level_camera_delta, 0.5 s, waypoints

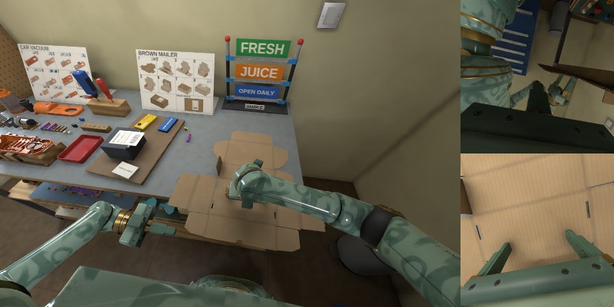R 58 539 245, 4 97 25, 99 0 -15, 110. L -177 519 130, 97 17 -15, 16 -1 99, 0. Base. Head 8 50. Camera 1336, 0 77 64, 100 0 0

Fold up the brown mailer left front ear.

R501507500499500500501 L540546482498500491501 B500500500
